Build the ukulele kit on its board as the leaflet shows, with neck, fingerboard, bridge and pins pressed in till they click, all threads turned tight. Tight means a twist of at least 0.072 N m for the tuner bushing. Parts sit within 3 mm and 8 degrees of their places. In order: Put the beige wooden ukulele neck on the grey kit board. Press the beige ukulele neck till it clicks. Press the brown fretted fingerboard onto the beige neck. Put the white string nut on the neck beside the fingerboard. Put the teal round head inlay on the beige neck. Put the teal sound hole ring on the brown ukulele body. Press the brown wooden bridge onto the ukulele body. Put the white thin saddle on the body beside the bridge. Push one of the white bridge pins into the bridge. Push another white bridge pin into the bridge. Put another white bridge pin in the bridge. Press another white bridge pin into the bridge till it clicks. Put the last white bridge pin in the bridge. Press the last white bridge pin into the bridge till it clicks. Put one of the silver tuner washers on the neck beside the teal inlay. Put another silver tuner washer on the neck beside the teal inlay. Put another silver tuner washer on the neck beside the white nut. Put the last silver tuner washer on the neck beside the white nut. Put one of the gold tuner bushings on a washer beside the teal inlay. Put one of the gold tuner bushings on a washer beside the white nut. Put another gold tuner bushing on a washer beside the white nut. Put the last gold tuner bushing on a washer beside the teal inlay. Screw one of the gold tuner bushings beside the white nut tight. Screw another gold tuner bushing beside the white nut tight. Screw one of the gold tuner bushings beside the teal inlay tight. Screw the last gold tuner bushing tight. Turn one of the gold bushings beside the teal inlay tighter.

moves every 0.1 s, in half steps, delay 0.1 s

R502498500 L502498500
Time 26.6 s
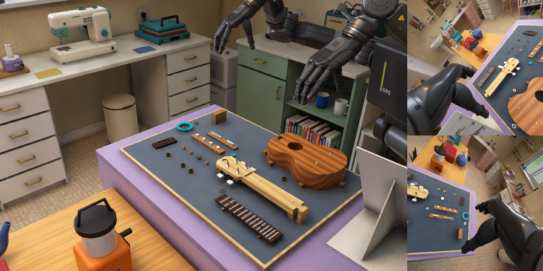C531 R524593545500600500405500467096t515488623i521606624m504606625r487607622l472604602e576593609 L566591449500600500595500532096t515512623i521394624m504394625r487393622l472396602e646582418

B501497503
B505488511
B511476521
B517465531
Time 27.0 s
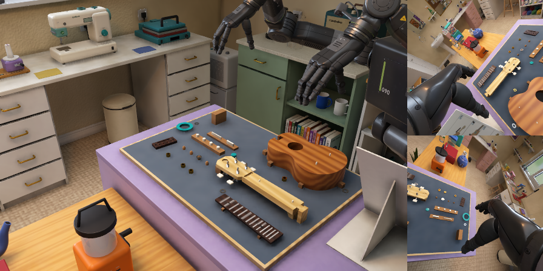C531 R522593543500600500407500465096t515488623i521606624m504606625r487607622l472604602e570593609 L566591448500600501594500535096t515512623i521394624m504394625r487393622l472396602e646582421

B522455540
L494498508 B525448546
R500498502 B527444550
B529442553
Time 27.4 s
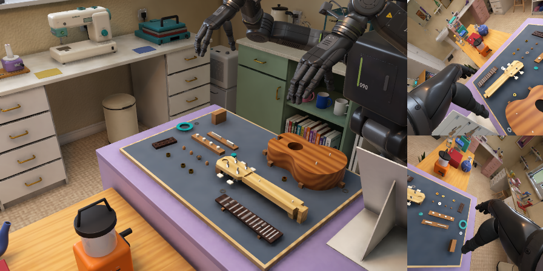C531 R504594540500600500412500453096t515488623i521606624m504606625r487607622l472604602e546593611 L560591452500600500588500547096t515512623i521394624m504394625r487393622l472396602e644582434

B529442554
B527446550
B524450544
B521458537
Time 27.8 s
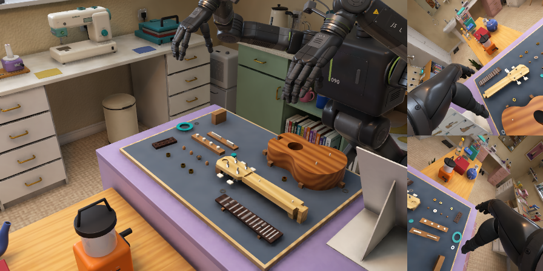C531 R488593533500600500420500440096t515488623i521606624m504606625r487607622l472604602e518593607 L557590454500600500580500560096t515512623i521394624m504394625r487393622l472396602e642582448

B517468527
B512480517
hold
hold
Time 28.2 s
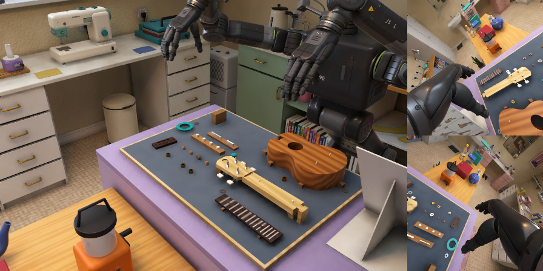C531 R483592529500600500423500436096t515488623i521606624m504606625r487607622l472604602e507592604 L556590454499600500577500564096t515512623i521394624m504394625r487393622l472396602e640583453

hold
hold
hold
hold
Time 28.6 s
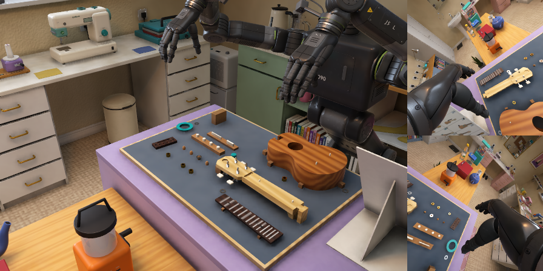C531 R482593528500600500423500436096t515488623i521606624m504606625r487607622l472604602e507593604 L555591453500600500577500564096t515512623i521394624m504394625r487393622l472396602e638583453

hold
hold
R506510508 L516504491496496500500
R519518527 L538500490490494501500
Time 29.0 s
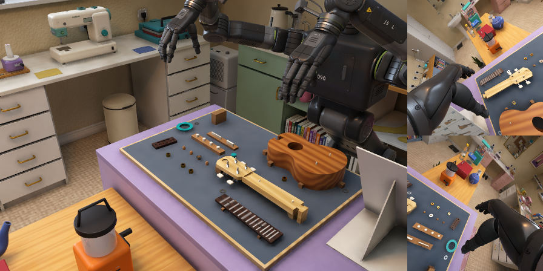C531 R481593528500600500423500436096t515488623i521606624m504606625r487607622l472604602e507593604 L555591453500600500577500564096t515512623i521394624m504394625r487393622l472396602e638583453

R539530554e495508586 L573496486480488503500
R554538571 L597492485474484503500
R562544581 L619492482470480502500
R562546581 L625494479468480502500
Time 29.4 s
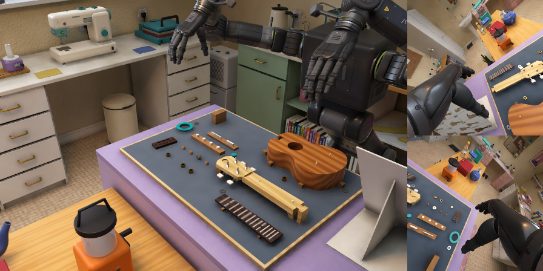C531 R491600542499600500423499436096t515488623i521606624m504606625r487607622l472604602e506597620 L573589450499599483569513571096t515512623i521394624m504394625r487393622l472396602e653584450

R554542569 L627496475466478500500e614502502
R545536558 L627496475466478498500e619494514
R532524540 L621494478468478496500e609500516
R521518527502498498500 L615496478470480496500
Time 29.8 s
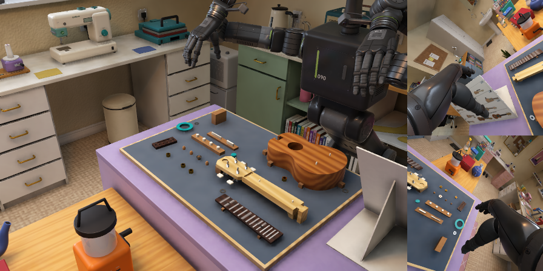C531 R501606554499600500423499436096t515488623i521606624m504606625r487607622l472604602e507602633 L598587446503592461559530575096t515512623i521394624m504394625r487393622l472396602e673585451

R509510512 L597496481474482495500
L577498482480486495500
L553500487486490495500
L538500490490494497500
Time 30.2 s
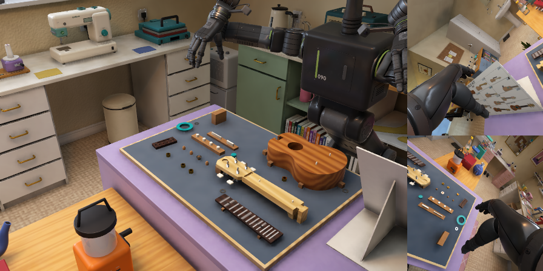C531 R502607556500600500424500435096t515488623i521606624m504606625r487607622l472604602e508602635 L614586443509585449552540575096t515512623i521394624m504394625r487393622l472396602e683588453

L520500495496496498500
hold
hold
hold
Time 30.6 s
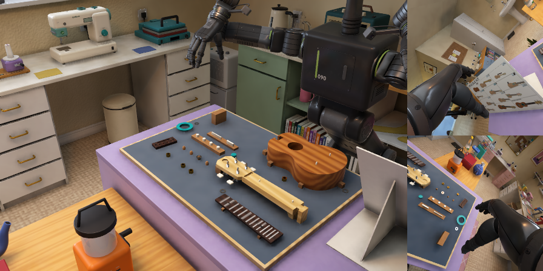C531 R502607556500600500424500435096t515488623i521606624m504606625r487607622l472604602e508602635 L618586442511584446551541575096t515512623i521394624m504394625r487393622l472396602e686590453

hold
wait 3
R496502496 L496504494
L494504494
R496502494
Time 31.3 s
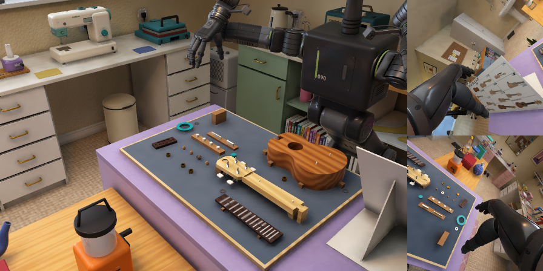C531 R502607556500600500424500435096t515488623i521606624m504606625r487607622l472604602e508602635 L618586442511584447551541575096t515512623i521394624m504394625r487393622l472396602e686590453

hold
hold
R498502498
L494506498502500500500
L482512505506500502500
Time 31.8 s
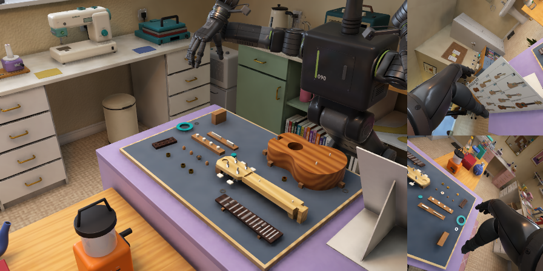C531 R502607556500600500424500435096t515488623i521606624m504606625r487607622l472604602e508602635 L617586442511584447551541576096t515512623i521394624m504394625r487393622l472396602e686590453

L465520514516500503500
L443532527526500505500e476468501
L424542536534502506500e472452507
L412548545538502508500e471444512
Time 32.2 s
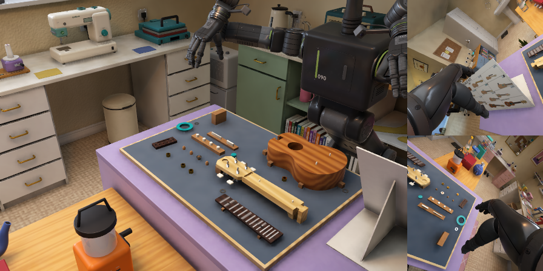C531 R502607556500600500424500435096t515488623i521606624m504606625r487607622l472604602e508602635 L608592447509591460550531581096t515512623i521394624m504394625r487393622l472396602e680585453

L408550547543500510500e460458506
L412550545543500510500e456474500
L422546538538500508500
L434540532532502506500
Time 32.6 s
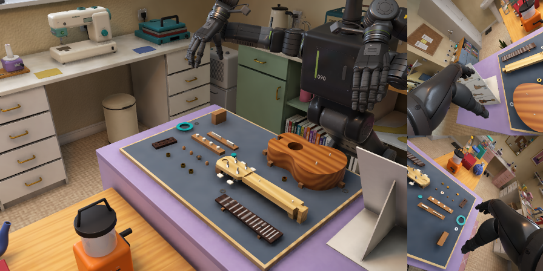C531 R501607556500600500424500435096t515488623i521606624m504606625r487607622l472604602e508603635 L593600456504599483549513586096t515512623i521394624m504394625r487393622l472396602e671579453

L449532525524502505500
L463524516516502505500
L476514509510500503500
L488508503506500502500
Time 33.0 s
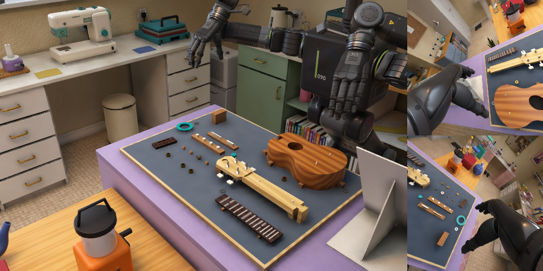C531 R502607556500600500424500435096t515488623i521606624m504606625r487607622l472604602e508602635 L583606462500600498550502587096t515512623i521394624m504394625r487393622l472396602e663579452

hold
hold
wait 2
R498506496 L498506496
R496520494e498520506 L496520496e495538488
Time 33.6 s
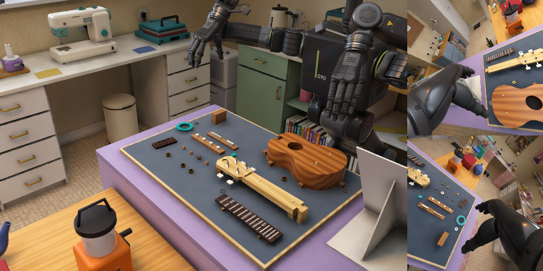C531 R502607556500600500424500435096t515488623i521606624m504606625r487607622l472604602e508602635 L582606462500600500550500587096t515512623i521394624m504394625r487393622l472396602e663580452

R496538494e494544500 L494540494e481578477
R496558492502500498500e490558501 L494560492502500498500e472602471
R496558492e490558503 L494560492e475596477
R498552496e490556503 L498554496e477586479
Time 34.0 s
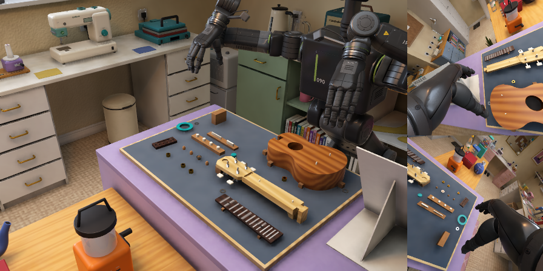C531 R501616555501600501424501435096t515488623i521606624m504606625r487607622l472604602e506613633 L582614462501600500550499587096t515512623i521394624m504394625r487393622l472396602e656597447

R500544498e490552501 L500544498e483570485
R502542500e490548501 L502542500e493552488
R500540498e488548499 L500540500e501538490
R500526500500500500500e485544491 L502530500500500500500e502528492
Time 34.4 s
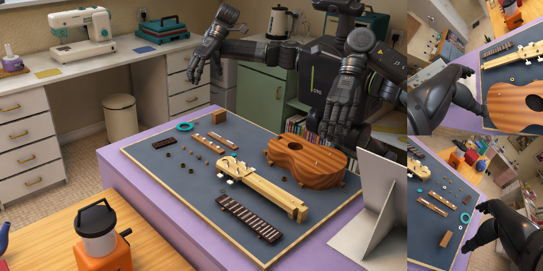C531 R501624556501600501424501435096t515488623i521606624m504606625r487607622l472604602e503624631 L582623462500600500550500587096t515512623i521394624m504394625r487393622l472396602e653610444

R502510500e490526495 L502512500
L502500500500500502500
hold
R502504498500500500500
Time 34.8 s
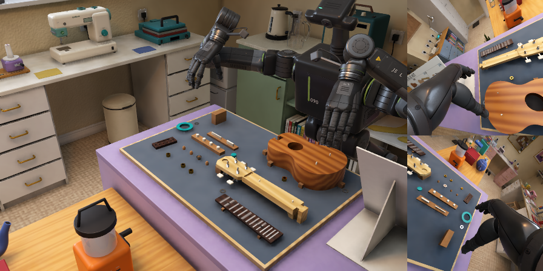C531 R501626556500600500424500435096t515488623i521606624m504606625r487607622l472604602e502627629 L582624462500600500550500587096t515512623i521394624m504394625r487393622l472396602e652612443

R498506496
hold
Lm500502500
Li498500500m500519499r500511501l500502501
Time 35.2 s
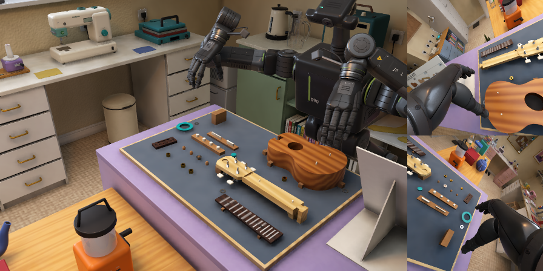C531 R502626556500600500424500435096t515488623i521606624m504606625r487607622l472604602e502627629 L582625462500600500550500587096t515512623i521394624m504394625r487393622l472396602e652612443

Li496500500m500544485r500542494l502524507
Li495500500m501555462r502563467l506554496
Lm502541456r503551448l507561468
Li498500500m502518469l504537454
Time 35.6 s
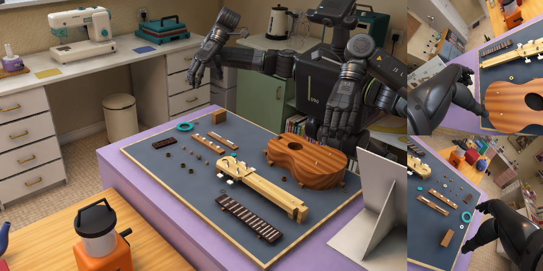C531 R502626556500600500424500435096t515488623i521606624m504606625r487607622l472604602e502627629 L582625462500600500550500587076t515512623i517395624m505447599r488449603l476437606e652612443

Lm501504487l502511463
Lm500501494l500500484
Lm500500495r500499495l501500495
Ll500500498
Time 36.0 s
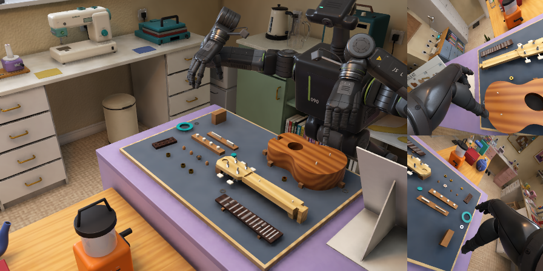C531 R502626556500600500424500435096t515488623i521606624m504606625r487607622l472604602e502627629 L582625462500600500550500587072t515512623i515395624m506456577r490461570l479461561e652612443

Ri501500500r500489501l500498501
Ri502500500m501500500r500458494l502476507
Ri502500500m502500500r502437467l506446496
Rm502500500r503449447l507439468
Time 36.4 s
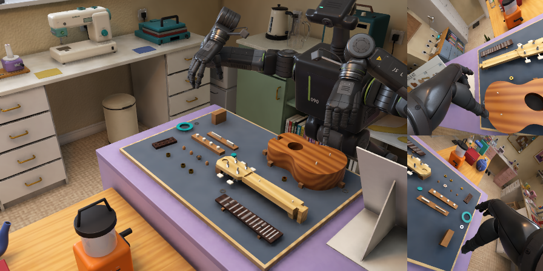C531 R502626556500600500424500435096t515488623i522605624m504606625r487577620l473589608e502627629 L582625462500600500550500587072t515512623i515394624m506456574r490459566l479461560e652612443

Rr502477457l505461455
Rl501489465
Rr500500496l500501484
Rr500500498l500501494
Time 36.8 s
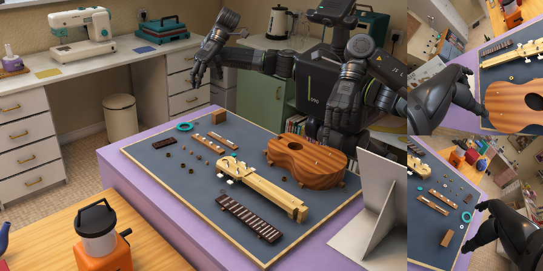C531 R502626556500600500424500435096t515488623i523606624m506606625r490540571l478538564e502627629 L582625462500600500550500587072t515512623i515394624m506456574r490459566l479461560e652612443

Rr500500495l501500497 L496504500500506500500t500494501i500505501e514490503
Rr500500498 L494506506500516500500t500489501i500511501e526484505
Rr500500498 L493508514500528500500t500488501i500511501e536476508
Rr500500499 L491512522500540500500t500489499i500512496e542484506
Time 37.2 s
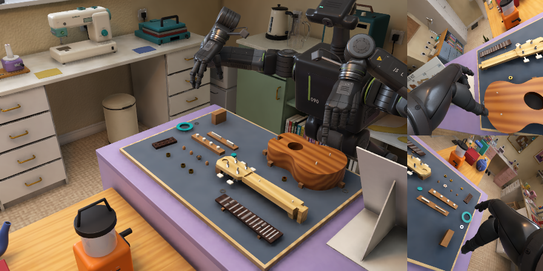C531 R502626556500600500424500435096t515488623i523606624m506606625r490540568l479539560e502627630 L582625463500600500555501583059t515504624i516403625m506456574r490459566l479461560e655610444

L489514525502544500500t500489493i500514487e534498502
Ri501498501 L489514523502542500500t500487486i500514483e524506501
R501504484t500506501i501491501m500494500 L491510517502534500500t501489484i501510487e522504501
R508508470t500511501i500486501m500488500e500482494 L493508512500526500500t501491488i501510494e518504501
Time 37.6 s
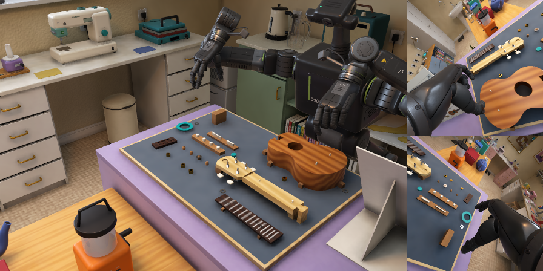C531 R502626556500600500424500435096t515488623i524605625m506606625r490540567l479539560e502627629 L580627468500600500576500565034t516488615i516422610m506456574r490459566l479461560e659611444

R517514443t500511501i500488500m500488500e497468478 L494506506500516500500t501489495i501505499
R526516415t500512500i500491500m500488500e496450462 Li501505500
R532522392t500506500i500496500m500495500e497438444 Lt500496499
R536524380t500506500i500497500m500495500e498446420 Li500502500
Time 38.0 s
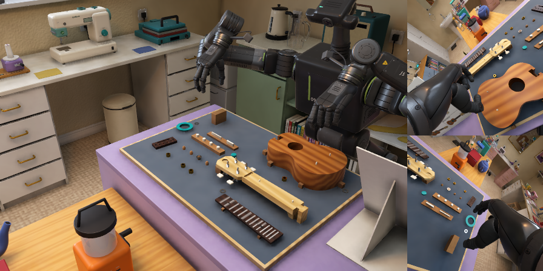C531 R506628544500600501424501435072t515502624i524589626m506591625r490540567l479539560e501619620 L579628470500600499582500557019t517477607i517429608m506456574r490459566l479461560e659612444

R538526376500502502500t500506500i500497500r500501499l500500499e499462402
R539526372t501516500i499492500m500492499r500500497l500500498 Lt500502500
R537524374t500504500i500498500m500498500r500500499l500501500 Lt500498500i500504499m500500499r500500499l500500499
R540526376t500496500i500503500m500501500r500500501l500500501 Lt500499500i500501500m500500501l501500500
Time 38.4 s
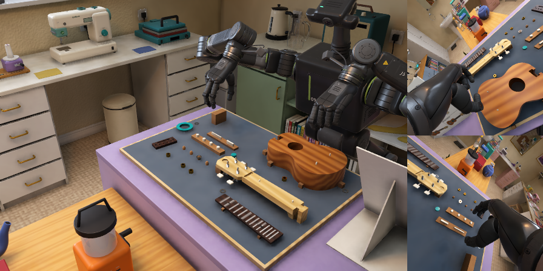C531 R512632523500600501423500436060t515510624i524585626m506587625r490540566l479539559e501615604 L579628470500600500582500558019t517477606i517430608m506456574r490459566l479461560e659611444

R540528376 Lt500496499i500503499m500500499l500500499
R539526374 Lt501500500i500498500m500500501l500500501
R537526374
R537526374 L498502498t500501501
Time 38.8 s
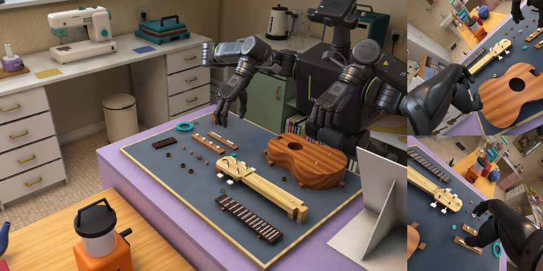C531 R521637496500600501423501436065t515507624i524587626m506588625r490540566l478539560e508614576 L580628470500600500582500558016t517475606i517432607m506456574r490460566l479461559e659611444

R538528376500500502500 Lr500500501
R538528376
R536526378
R534526384e580482416
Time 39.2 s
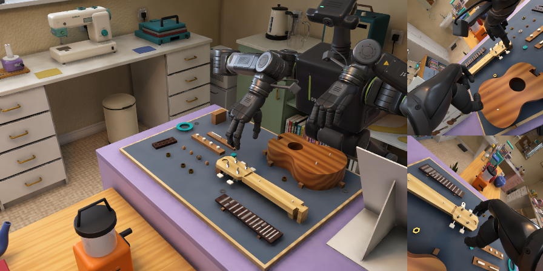C531 R529642472499600502423501436066t515506624i524587626m506588625r490540566l478539560e521614555 L580628470500600500582500558017t517476606i517430607m506456574r490460566l478461560e659611444

R529526400e579468432
R522524417e569474448
R513524441e548492465
R506528466
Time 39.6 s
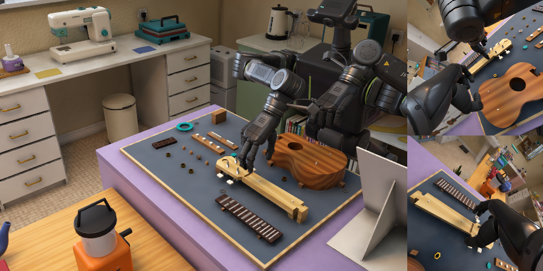C531 R535646455499600502423500436066t515506624i524587626m506588625r490540566l478539560e533611545 L580628469500600500582500558017t517476607i517430607m506456574r490460566l478461560e659611444

R499524484
hold
hold
hold
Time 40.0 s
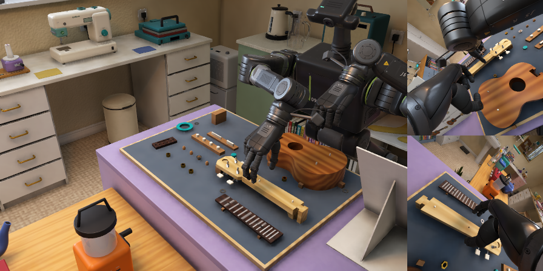C531 R536650451499600502423500436066t515506624i524587626m506588625r490540566l478539560e537613542 L580628470500600500582500558017t517476607i517430607m506456574r490460566l478461560e659611444

R496502498500502500500
hold
hold
hold
hold
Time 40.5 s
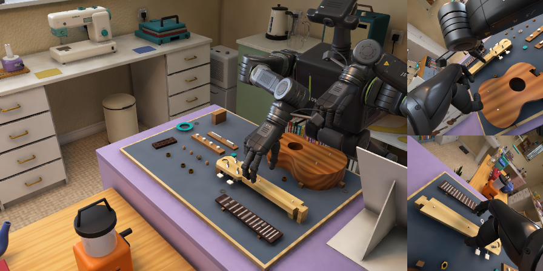C531 R536650451498600501423500437066t515506624i524587626m506588625r490540566l478539560e537613542 L580628470500600500582500558017t517476607i517430607m506456574r490460566l478461560e659611444

hold
L494502502
L494502504
hold
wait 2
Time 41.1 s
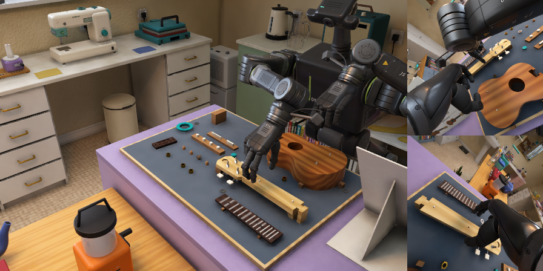C531 R536650451498600501423500437066t515506624i524587626m506588625r490540566l478539560e537613542 L579628470500600500582500558017t517476607i517430607m506456574r490460566l478461560e658611444

R498518498 Lt500497500i500503501
R496534498498498498500 Lt500495500i500504501
R496546498 Li500505500
R494544498498498498500 Li501505500
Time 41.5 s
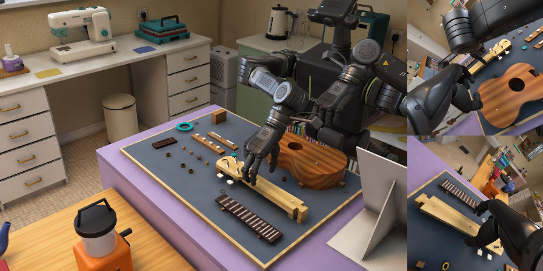C531 R536655451499600501423500436066t515506624i524587626m506588625r490540566l478539560e535615542 L579628470500600500582500558012t517472607i517434608m506456574r490460566l478461560e658611444

R496536498 Li501505500
R496528500 Lt501499500i501505500
R498516498 Lt500498500i500505500
Lt500497500i500505500
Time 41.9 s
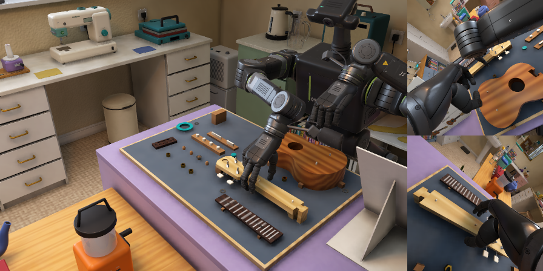C531 R536660451499600500423499436066t515506624i524587626m506588625r490540566l478539560e534618543 L579628470500600500582500558007t517470607i518440608m506456574r490460566l478461560e658611444

Lt500496500i500505500
Rt500503500i500498500m500497500 Lt500496500i501506500
Rt500505500i500496500m500495500 Lt500496500i501506500
Rt500505500i500496500 Li501505499
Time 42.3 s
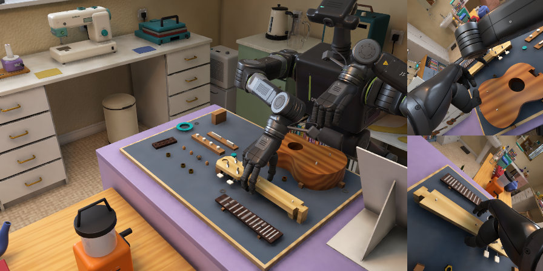C531 R536660451499600500423499436061t515509624i524586626m506585625r490540566l478539560e534618543 L579628470500600500582500558000t517465607i519446609m506456574r490460566l478461560e659611444

Rt500505500i500496500m500495500 Lt500497499
Rt500504500i500496500m500495500 Lt500497499
Rt500504500i500495500m500495500 Lt500497500
Rt500504500i500495500m500495500 Lt500496500
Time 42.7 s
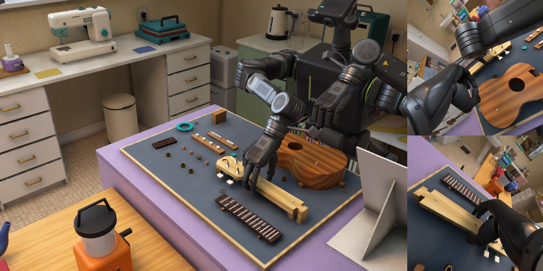C531 R536660451499600500423500436050t515514624i523580626m506579625r490540566l478539560e534618543 L579628470500600500582500558000t517462606i519449608m506456574r490460566l478461560e658611444

Rt500504500i500495500m500495500 Lt500496500
Rt500504500i500495500m500495500 Lt500500499l500500499
Rt500504500i500495500m500495500 Lt500498498i500503498m500500498r500500498l500500498
Rt500504500i500494500m500495500 Lm500500497r500500497l501500497
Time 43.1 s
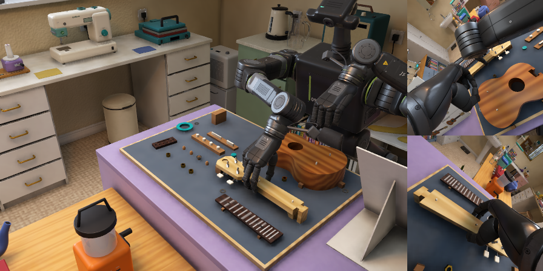C531 R536660451499600500423500436040t515519624i523574626m506574625r490540566l478539560e534618543 L579628470500600500582500558000t517461606i519449608m506456574r490460566l478461559e658611444

Rt500504500i500494500m501500500 Lt501498499m500500497
Rt500504499i500497499m500498499r500500499 Lm500500497r500500497l501499498
Rt501516497i499493498m500493498r500500497l501501498 Lm500500497l500499498
Rt502526493i499488497m499487496l501500497 Lr500499498
Rt502528492i499486497m500486496r500500497l501500497 Lt500498499m500500498r500499498l500500499
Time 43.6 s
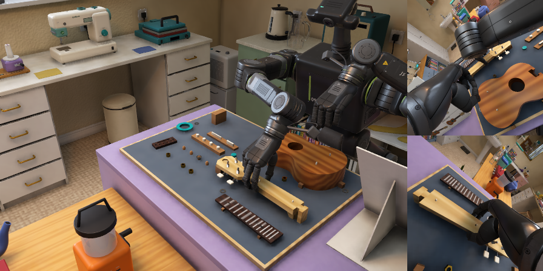C531 R536660451499600500423500436036t515521624i524572625m506572625r490540565l479539559e534618543 L579628470500600500582500558000t518461606i519449607m506456570r490460562l479460556e658611444

Rt502529491i499485496m500486495r500500497l501500497
Ri498485496r500500497
R496500498m499486495r500500497l500500498
R496490498r500500497l500500498
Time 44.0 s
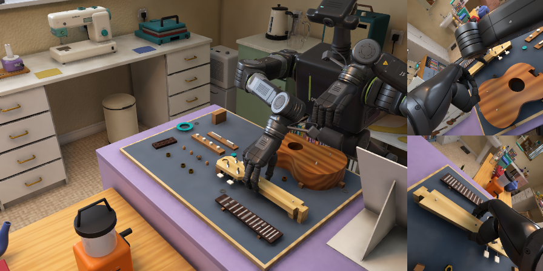C531 R536660451499600500423500436035t516521624i524571625m507571625r490540561l479539555e534618543 L579628470500600500582500558000t517461606i519449607m506456568r490459561l479460555e658611444

R496476498
R498456500r500501497l500501498
R498442508 Li500501499
R496438532502500500500
